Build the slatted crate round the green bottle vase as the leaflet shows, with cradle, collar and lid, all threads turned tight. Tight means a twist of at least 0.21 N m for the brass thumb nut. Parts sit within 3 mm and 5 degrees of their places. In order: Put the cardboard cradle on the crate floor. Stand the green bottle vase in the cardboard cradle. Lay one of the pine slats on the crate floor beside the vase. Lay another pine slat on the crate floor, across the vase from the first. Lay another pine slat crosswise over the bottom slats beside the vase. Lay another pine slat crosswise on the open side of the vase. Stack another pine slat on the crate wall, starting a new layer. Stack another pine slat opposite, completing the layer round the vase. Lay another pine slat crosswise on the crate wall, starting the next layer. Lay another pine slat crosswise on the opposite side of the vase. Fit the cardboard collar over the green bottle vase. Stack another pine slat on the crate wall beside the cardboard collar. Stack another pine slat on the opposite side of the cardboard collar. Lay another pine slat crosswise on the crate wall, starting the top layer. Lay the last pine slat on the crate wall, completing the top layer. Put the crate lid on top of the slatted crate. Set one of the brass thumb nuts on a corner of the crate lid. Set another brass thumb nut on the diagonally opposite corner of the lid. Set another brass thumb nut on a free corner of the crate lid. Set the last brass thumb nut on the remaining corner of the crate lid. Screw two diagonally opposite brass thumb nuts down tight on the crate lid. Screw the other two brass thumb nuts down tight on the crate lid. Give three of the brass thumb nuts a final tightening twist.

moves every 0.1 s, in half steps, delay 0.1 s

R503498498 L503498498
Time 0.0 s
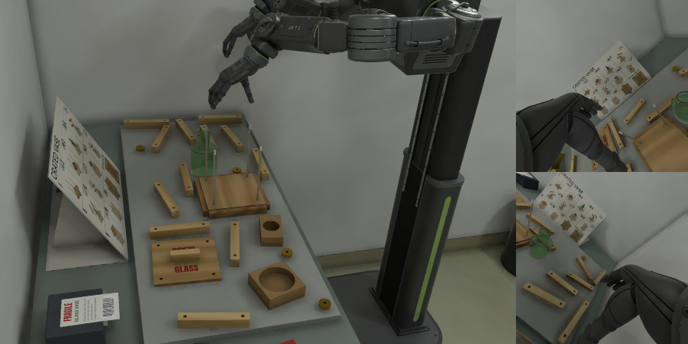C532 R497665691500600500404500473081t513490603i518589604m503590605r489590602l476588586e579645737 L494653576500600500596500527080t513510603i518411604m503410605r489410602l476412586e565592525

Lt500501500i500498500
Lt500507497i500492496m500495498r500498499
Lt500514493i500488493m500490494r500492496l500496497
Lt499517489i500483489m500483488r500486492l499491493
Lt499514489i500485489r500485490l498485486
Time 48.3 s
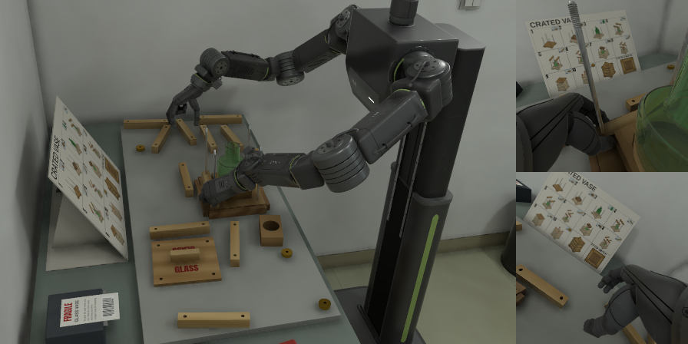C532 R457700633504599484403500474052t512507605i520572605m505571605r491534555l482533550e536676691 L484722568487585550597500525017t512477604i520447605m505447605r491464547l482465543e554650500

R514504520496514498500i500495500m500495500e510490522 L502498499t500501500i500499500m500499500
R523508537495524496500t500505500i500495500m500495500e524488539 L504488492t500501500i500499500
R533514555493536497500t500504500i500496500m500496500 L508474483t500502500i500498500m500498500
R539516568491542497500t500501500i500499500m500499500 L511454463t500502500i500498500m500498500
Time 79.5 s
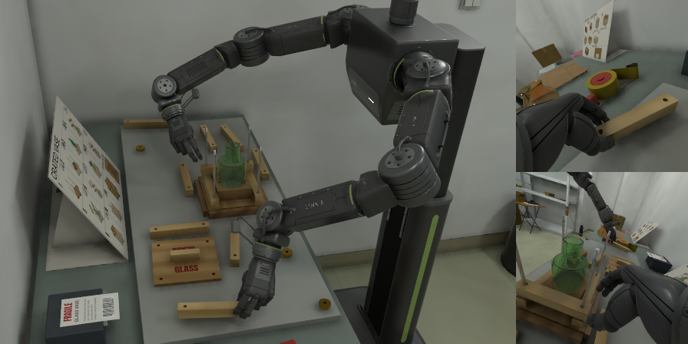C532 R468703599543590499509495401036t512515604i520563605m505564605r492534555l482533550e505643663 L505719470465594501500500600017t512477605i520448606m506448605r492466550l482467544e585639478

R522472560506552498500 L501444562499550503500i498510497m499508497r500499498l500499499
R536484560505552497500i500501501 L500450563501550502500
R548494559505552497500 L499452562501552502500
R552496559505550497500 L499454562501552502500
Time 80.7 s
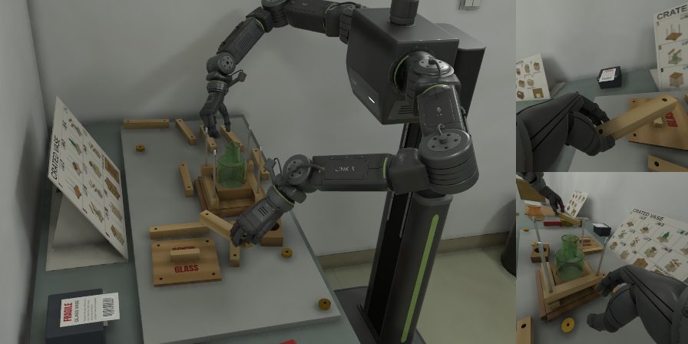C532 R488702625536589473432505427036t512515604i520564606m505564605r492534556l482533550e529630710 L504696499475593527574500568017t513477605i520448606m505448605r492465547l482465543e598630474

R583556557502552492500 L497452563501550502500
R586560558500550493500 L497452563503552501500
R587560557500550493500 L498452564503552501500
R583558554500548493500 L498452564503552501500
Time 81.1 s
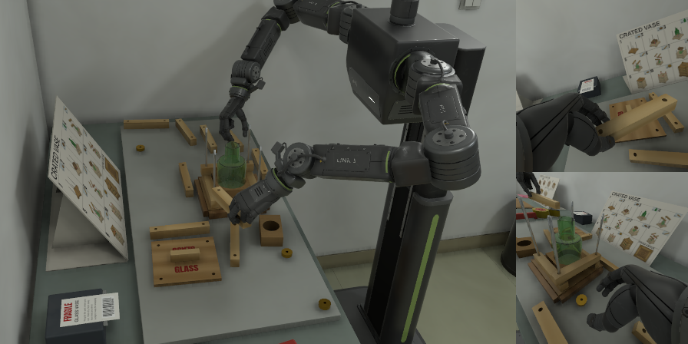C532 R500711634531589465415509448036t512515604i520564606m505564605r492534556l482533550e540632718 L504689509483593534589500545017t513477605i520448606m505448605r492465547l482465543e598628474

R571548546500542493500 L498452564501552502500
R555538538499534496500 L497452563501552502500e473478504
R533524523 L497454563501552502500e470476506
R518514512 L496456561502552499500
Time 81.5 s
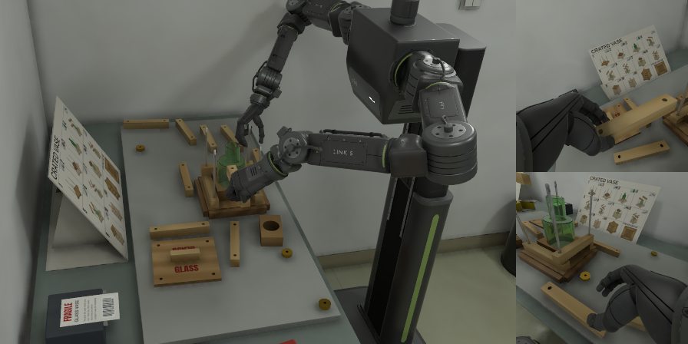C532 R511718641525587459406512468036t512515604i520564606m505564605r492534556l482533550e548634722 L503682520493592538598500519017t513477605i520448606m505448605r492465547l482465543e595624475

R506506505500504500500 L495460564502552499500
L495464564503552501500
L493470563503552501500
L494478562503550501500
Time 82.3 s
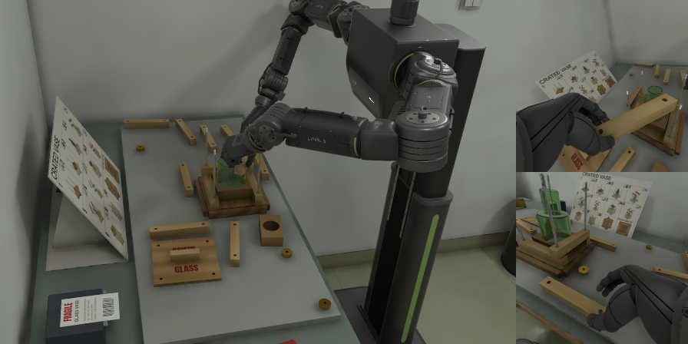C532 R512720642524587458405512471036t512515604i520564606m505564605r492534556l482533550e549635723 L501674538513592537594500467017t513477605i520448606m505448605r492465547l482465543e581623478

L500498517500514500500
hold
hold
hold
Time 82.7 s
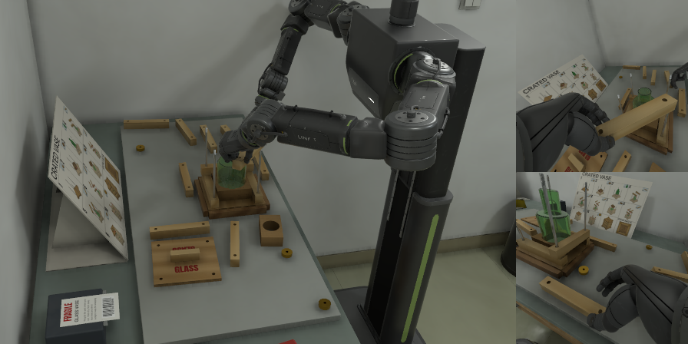C532 R512720642524587458405512471036t512515604i520564606m505564605r492534556l482533550e549635723 L501673541516592536592500460017t513477605i520448606m505448605r492465547l482465543e579623479

hold
Lt501481494i498511496r499499500
hold
hold
R503498498
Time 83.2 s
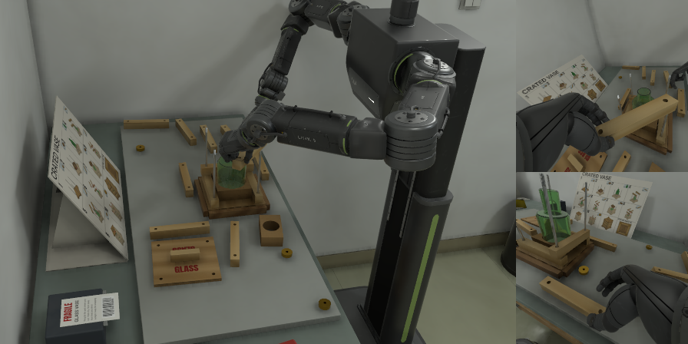C532 R512720642524587458405512471036t512515604i520564606m505564605r492534556l482533550e549635723 L501674541516592536591500460017t512477605i520448606m505448605r491464547l482465543e579623479

hold
hold
R502500499
hold
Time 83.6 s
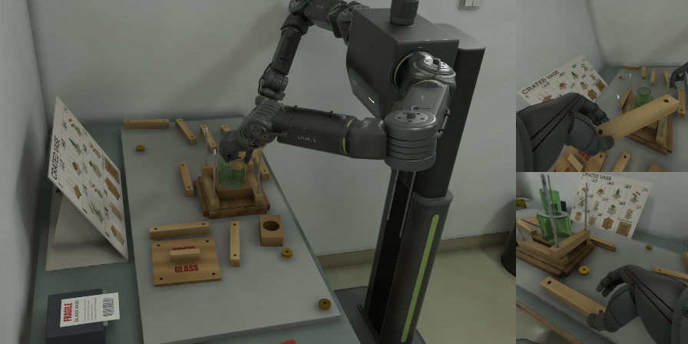C532 R512720642524587458405512471036t512515604i520564606m505564605r492534556l482533550e549635723 L501674541516592536591500460017t512477605i520448606m505448605r491464547l482465543e579623479

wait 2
L498498508500508500500
L492498517500514500500
L484498530500526500500e453504520
L478500539500536500500e443502527
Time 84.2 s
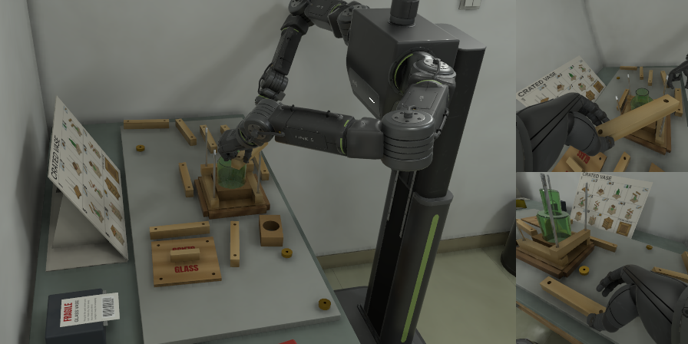C532 R512720642524587458405512471036t512515604i520564606m505564605r492534556l482533550e549635723 L500673543519592535589499454017t512477605i520448606m505448605r491464547l482465543e576623480

L473498550500542500500t503481494m500507498e429510534
L472498555500546500500e425514542
L471498556501548502500e421516547
L472498558501548502500
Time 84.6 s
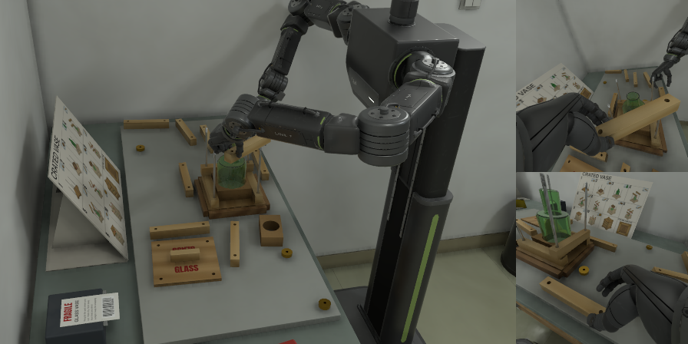C532 R512720642524587458405512471036t512515604i520564606m505564605r492534556l482533550e549635722 L495673550527592529576499434017t512477605i520448606m505447606r491464547l482465543e565625486

L472498558501548502500
L472498558501548502500
L472498558500550500500
L472498555498548501500
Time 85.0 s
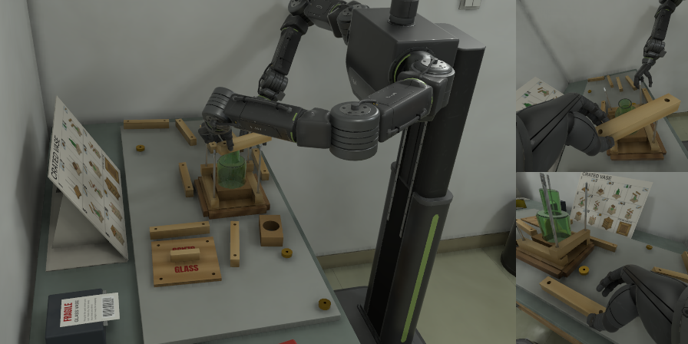C532 R512720642524587458405512471036t512515604i520564606m505564605r492534556l482533550e549635722 L491674559533592522556500417017t512477605i520448606m505447606r491464547l482465543e553627495

L472498555498548501500
L476502553500546500500
L481514542501536502500
L489526530501524502500
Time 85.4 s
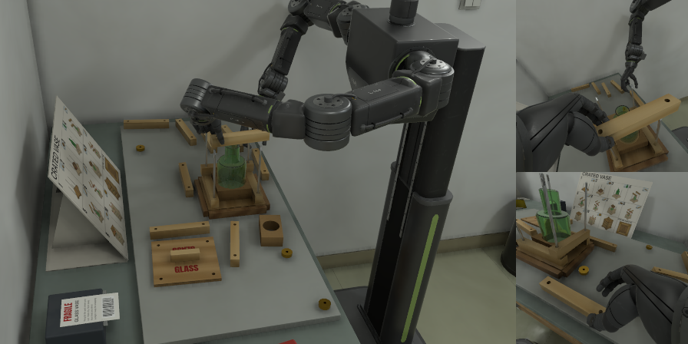C532 R512720642524587458405512471036t512515604i520564606m505564605r492534556l482533550e549635723 L486674567538592513533499406017t512477605i520448606m505447606r491464547l482465543e543630508

L496526515
L502516506500506500500
Lt504481494i498511496m500508497
hold
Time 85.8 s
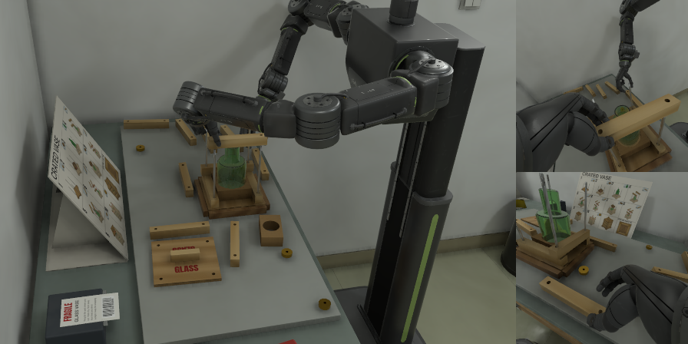C532 R512720642524587458405512471036t512515604i520564606m505564605r492534556l482533550e549635723 L485677569538592511528500404017t512477605i520448606m506447606r491464547l482465543e541632511

hold
hold
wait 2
L504498495e498492501
hold
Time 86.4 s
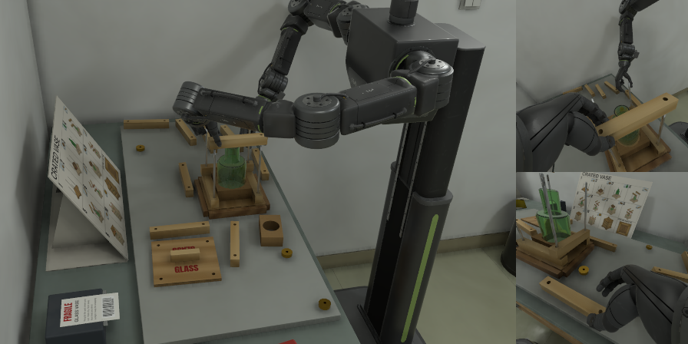C532 R512720642524587458405512471036t512515604i520564606m505564605r492534556l482533550e549635723 L485678569538592511528499404017t513477605i519448606m506447606r491464547l482465543e541632511

hold
hold
hold
L503498498499502503500
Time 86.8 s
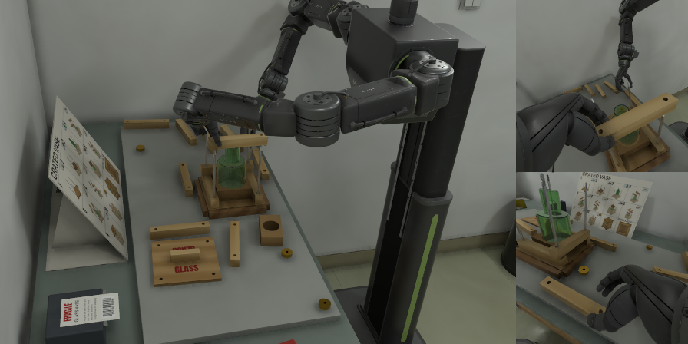C532 R512720642524587458405512471036t512515604i520564606m505564605r492534556l482533550e549635723 L485677569538592511528499404017t513477605i519448606m506447606r491464547l482465543e541631511

L503500498499504506500
L504504499
L504510499
L504518499
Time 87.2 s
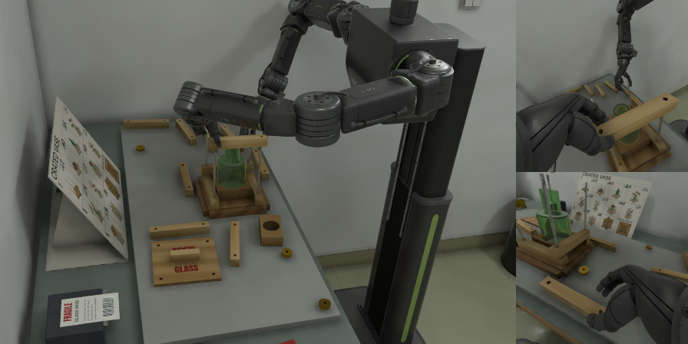C532 R512720642524587458405512471036t512515604i520564606m505564605r492534556l482533550e549635723 L486678569536593510526500404017t513477605i519448606m506447606r491464547l482465543e541631511

L503524498
hold
L503512498
hold
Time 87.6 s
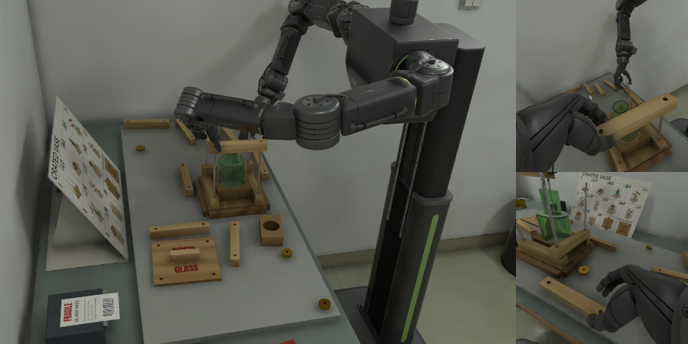C532 R512720642524587458405512471036t512515604i520564606m505564605r492534556l482533550e549635723 L486681569536593510526500404017t513477605i519448606m506447606r491464547l482465543e541633511

hold
hold
hold
R503516498 L502514499501500497500
R506534498 L503532501501500494500
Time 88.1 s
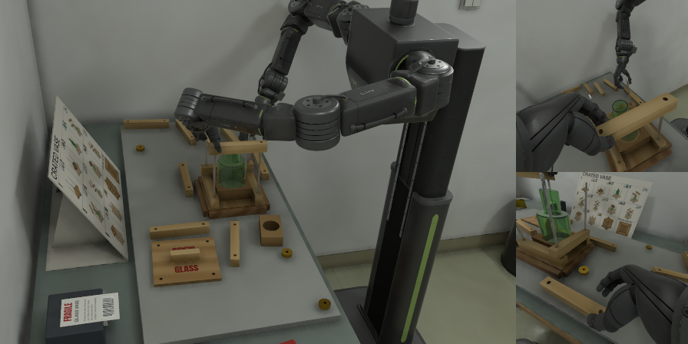C532 R512720642524587458405512471036t512515604i520564606m505564605r492534556l482533550e548635722 L486682569536593510526500404017t513477605i519448606m506447606r491464547l482465543e541633511

R506548498 L503562501
R503548498 L502586499
R502534499 L502606499e496556529
R503518498 L503614498e497560534
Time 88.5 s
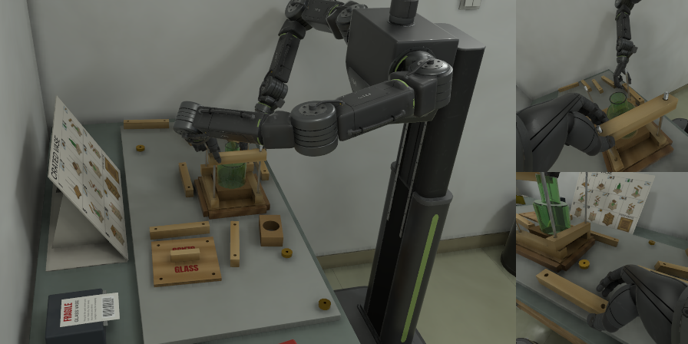C532 R512727642524587458405512471036t512515604i520564606m505564605r492534556l482533550e546639721 L485693569539592510526499403017t513477605i519448606m506448606r491464547l482465543e540640515

L504614499e496558539
L504610499e496556544
L504590499
L503568498500500500500
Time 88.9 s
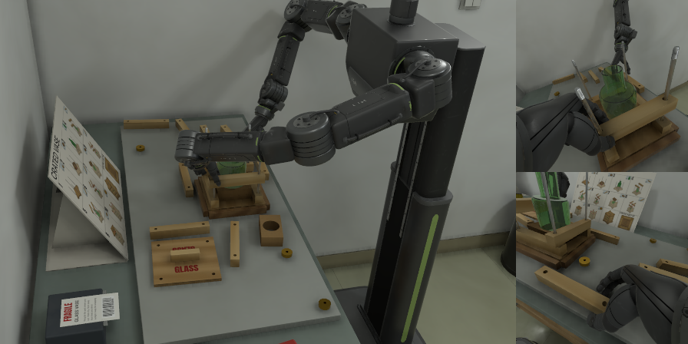C532 R512728642524587458405512471036t512515604i520564606m505564605r492534556l482533550e546639720 L486711569539592510526499404017t513477605i519448606m506448606r491464547l482465543e539648521

L503540498
L503520498
hold
hold
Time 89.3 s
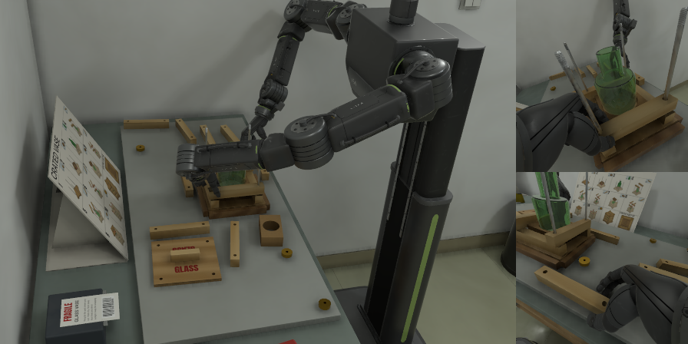C532 R512728642524587458405512471036t512515604i520564606m505564605r492534556l482533550e546639720 L486716569539591510526499404017t513477605i519448606m506448606r491464547l482465543e539651523

hold
Rt501503500i500496500m500497500 Lt502486496i499508497m499506497
Rt501505500i500494500m500495500 Lt500495499i500503499m500502499
Ri500494500 Lt500501500i500499500m500499500
Rt500504500i500493500m500495500 Lt500501500i500499500m500499500
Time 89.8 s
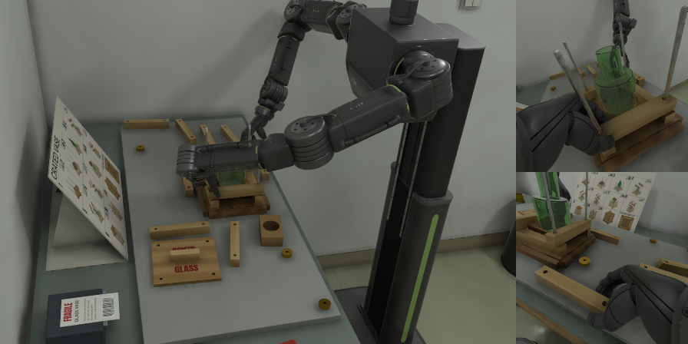C532 R512728642524587458405512471029t513518604i520560606m505560605r492534556l482533550e546639720 L486716569539592510526499404018t513478605i520447606m506447606r491464547l482465543e539651523

Rt500504500i500493500m500495500 Lt500501500i500498500m500498500
Rt500504500i500493499m500495500 Lt500502500i500498500m500497500
Rt500504500m500495500 Lt500505500i499493500m500493500r500501501l500500501
Rt500499500i500499499m500495500 Lt500508500i500490500m500491500r500500503l500501503
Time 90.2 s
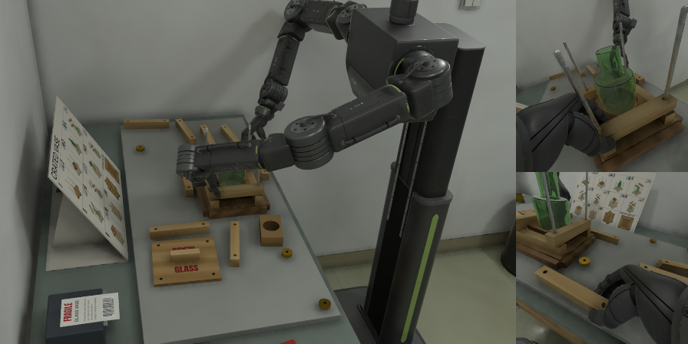C532 R512728642524587458405512471020t513521605i520553606m505554605r492534556l482533550e546639720 L486716569539591510526499404023t512480605i520445606m506444606r491464547l482465543e539651523

Rt500501500i499498500m500499500 Lt500505500i500493500r500500504l500501502
Rt500509498i499495499m500498499r500500499 Lt500501500r501503504l501501504
Rt501516496i499493498m500496498r500500498l500500498 Li500499499r501502504
Rt501520494i499491497m499493497r500500497l501500498 Lr500501504l501501503
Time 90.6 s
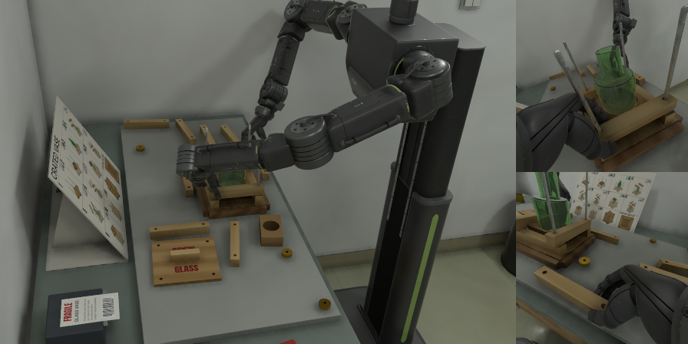C532 R512728642524587458405512471019t513521605i520552606m506553605r492534555l482533550e546639720 L486716569539591510526499404036t512486605i520437606m506436606r492466552l482467547e539651523

L502496499
Ri498490497m499492497r500500498l501500498 L498482497l500500502
R502496499t502518495r500500498 L488464493r500500501
R502478499r500500498l500500498 L475440481500496500500
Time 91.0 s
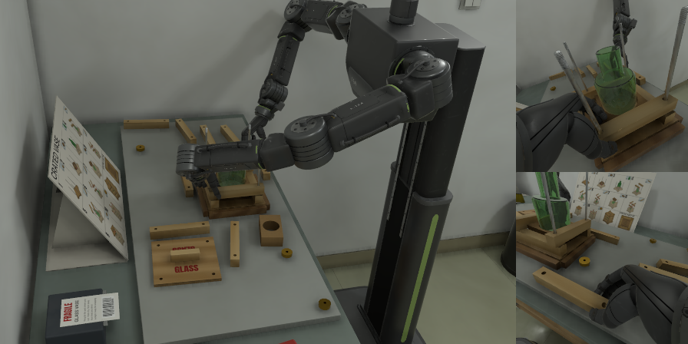C532 R512728642524587458405512471017t512523604i520552606m505553605r492534552l483533547e546639720 L485715569539591510526499404036t512485605i520436605m506436606r491466555l482467550e539650523

R502454496 L460422467500488500500
R498420487500498500500m500492496r500500498l500500498 L449418443501474502500
R496394476500494500500 L448426424499462503500
R493374461499490498500 L460446413499454503500
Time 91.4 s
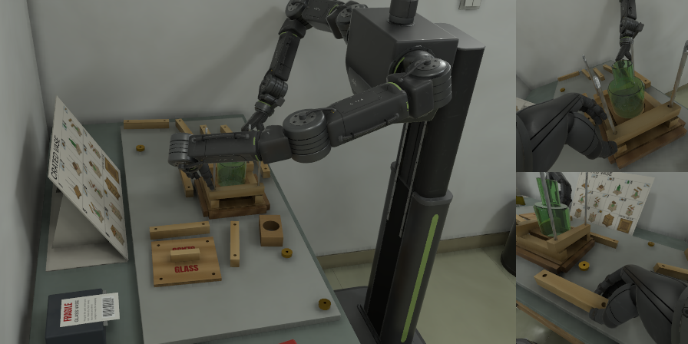C532 R511721641524588458405512471017t513523604i520553606m505552605r492533550l482533545e548635722 L478704563538592513534500406036t512485605i520436605m506436606r492466556l482467550e538645521

R492366450501486497500r499501498l500501499 L480464414499452503500e531474425
R491362441499482496500 L501480420499450503500
R491364441499482496500 L517490425498448501500
R492376442498484497500 L526494429498448501500
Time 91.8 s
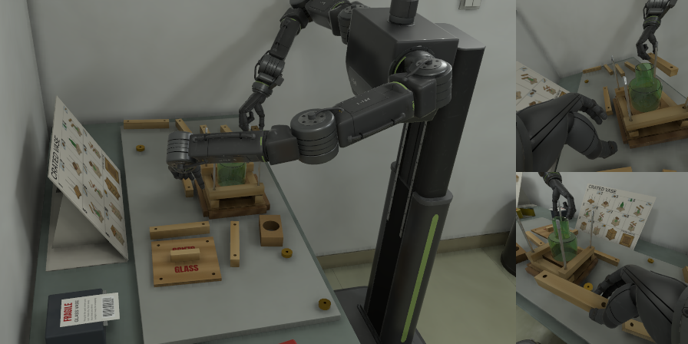C532 R509700634527587460407513465017t513523604i520552606m505552605r491534548l482534544e549630723 L475699551532592521557499418036t512485605i520436605m506436606r492466556l482467550e544641508

R494392448498486497500 L530496431501448502500
R495416457r500501499l500501499 L534500433501448502500
R497438468499492498500 L535506435501448502500e571482427
R501462480e480490492 L539516437500448500500
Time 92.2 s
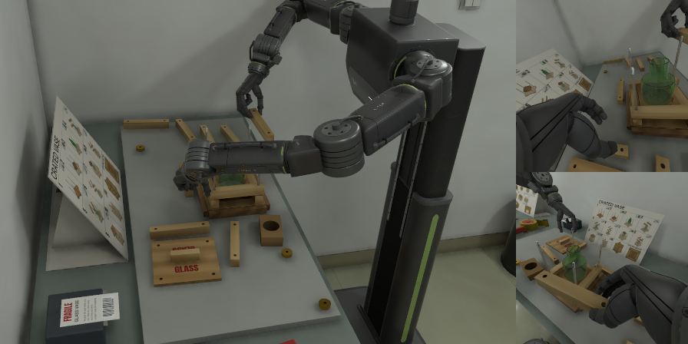C532 R508684627532587462410514458017t513523604i520552606m505552605r491535548l482534543e545628721 L478698540524593529577499437036t512485605i520436605m506436606r492466556l482467550e556639494

R502480489e485490496 L544524441498450501500
L552536442498450501500
L556548444498450501500
L562556445498448501500
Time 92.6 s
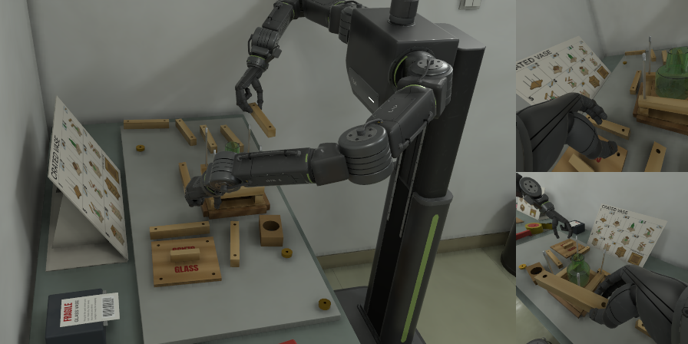C532 R508681625532587462411514457017t513523604i520552606m505552605r491535547l482535543e543627721 L485703531515593534592499460036t512485605i520436605m506436606r492466556l482467550e567636485

L563564447498448501500
L567566449498450501500
L565564453500452500500e546490478
L557554463500460500500
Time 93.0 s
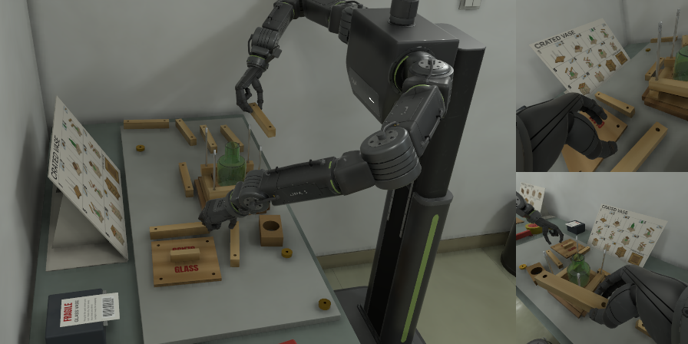C532 R508681625532587462411514457017t513523604i520552606m505552605r491535547l482535543e543627721 L494713522505594535599500487036t512485605i520436605m506436606r492466556l482467550e576634481

L547542473503468501500
L529526482501480502500
hold
hold
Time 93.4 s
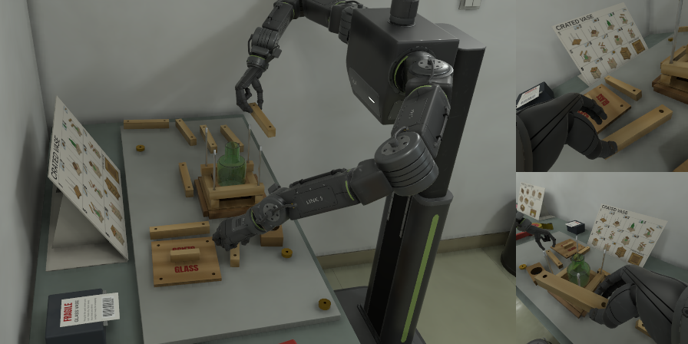C532 R508681625532587462411514457017t513523604i520552606m505552605r491535547l482535543e543627721 L500719518499593536600500504036t512485605i520436605m506436606r492466556l482467550e581637479

hold
R501498502
hold
hold
hold
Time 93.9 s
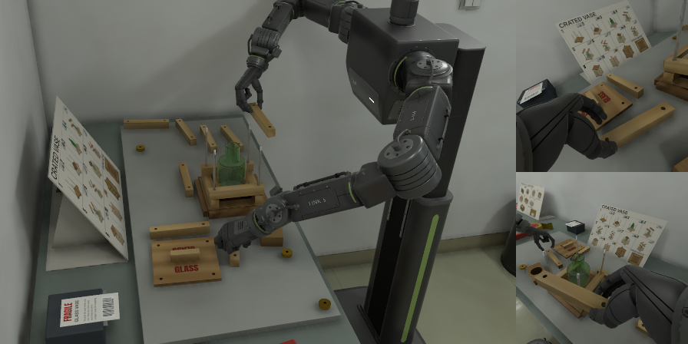C532 R508681625532587462411514457017t513523604i520552606m505552605r491535547l482535543e543627721 L500720517498593536600500505036t512485605i520436605m506436606r492466556l482467550e582637479

L502498503
hold
hold
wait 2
R500494486498504501500
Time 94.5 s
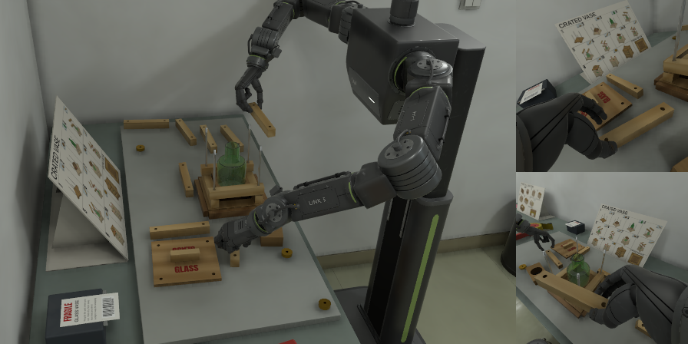C532 R508681625532587462411514457017t513523604i520552606m505552605r491535547l482535543e543627721 L500720518498593536600500505036t512485605i520436605m506436606r492466556l482467550e582637479

R500488468496506501500 L501500502
R496480442494510502500
R495474421492514503500t501518494i499489496m500493497r500501500
R493470405493518505500
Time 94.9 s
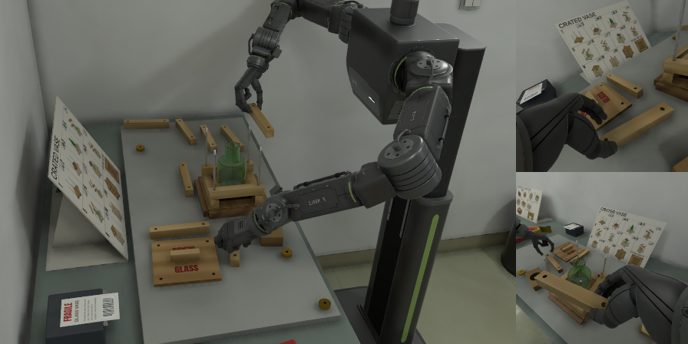C532 R507678618530586459409513461017t512523604i520552606m505552605r492535547l482535543e537627717 L500720518498593536600500505036t512485605i520436605m506436606r492466556l482467550e582637479

R494470402492518506500
R497488422493514505500 L503498501
R498508448493510505500
R501514473
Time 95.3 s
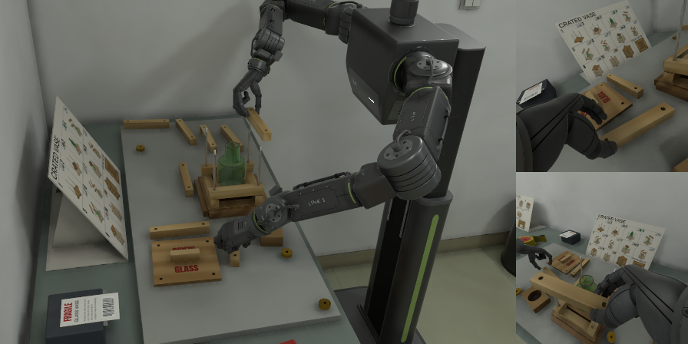C532 R506676604525585454406510468017t511523604i521552605m506553605r492536547l482535543e526628708 L500720518498593536600500505036t512485605i520436605m506436606r492466556l482467550e582637479

hold
hold
hold
Rt504518495m499492497
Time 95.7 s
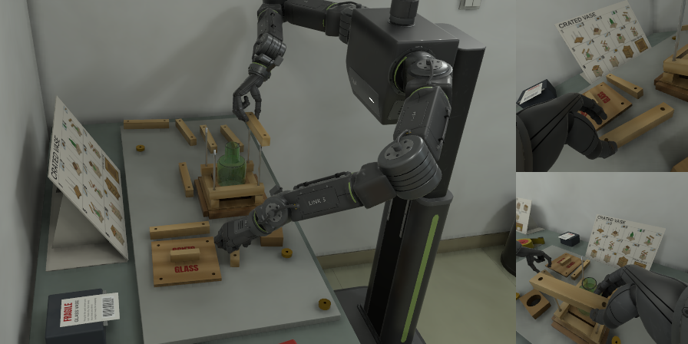C532 R506677603523585453405509469017t511523604i521552605m506553605r492536547l482535543e524629706 L500720518498593536600500505036t512485605i520436605m506436606r492466556l482467550e582637479

hold
R501500502500502500500
R501494502503508498500
R501490502507514495500
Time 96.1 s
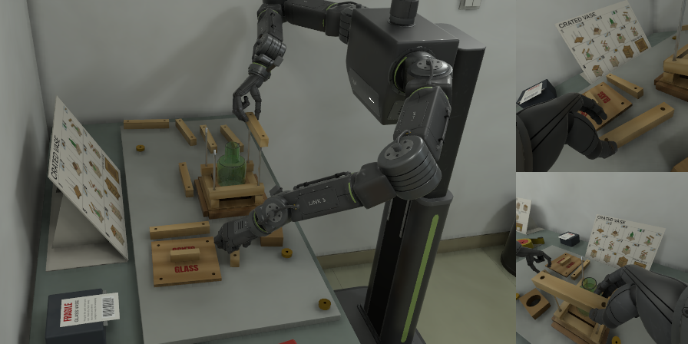C532 R505677603523585453405509470017t512522604i521552605m505553605r492536547l482535543e524629706 L500720518498593536600500505036t512485605i520436605m506436606r492466556l482467550e582637479

R503494501507514495500
R503504501
R503512501
R503518501
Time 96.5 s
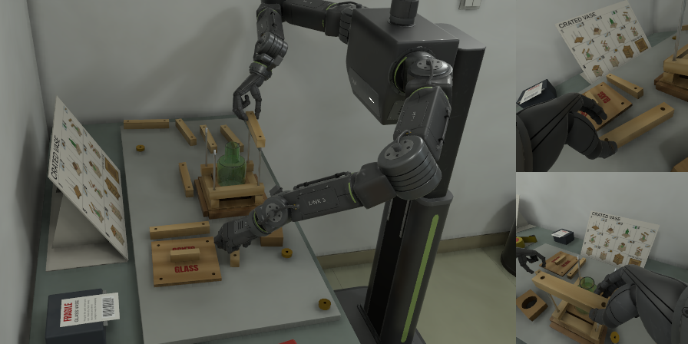C532 R505677603522586454404512476017t512522604i521552605m505553605r492536547l482535543e523629704 L500720518498593536600500505036t512485605i520436605m506436606r492466556l482467550e582637479

R501522502
R501524502
R503520501
hold
